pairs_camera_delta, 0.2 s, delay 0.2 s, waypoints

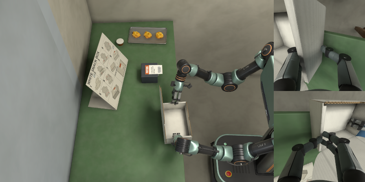R 226 61 1749, -19 86 47, 11 50 -86, 0, tips 0 0 141, 12 15 149, -12 9 147. L 229 298 1667, -1 10 99, 5 99 -10, 6, tips 0 11 143, 12 -12 144, -12 -12 145. Base. Camera 2368, -6 -55 -83

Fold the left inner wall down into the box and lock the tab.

R: position x=+4 y=+13 z=+19 rotation rx=+1.1 ry=+1.6 rz=-0.9 thumb thumb_x=+0 thumb_y=-3 thumb_z=+2 index index_x=+0 index_y=-12 index_z=-4 middle middle_x=+0 middle_y=-8 middle_z=-3 | L: position x=-2 y=+1 z=+2 rotation rx=-0.1 ry=-1.2 rz=+0.8 grip=-6 thumb thumb_x=+0 thumb_y=-15 thumb_z=-6 index index_x=+0 index_y=+12 index_z=-5 middle middle_x=+0 middle_y=+14 middle_z=-6 | base forward=+0 left=+0 turn_left=-0.1
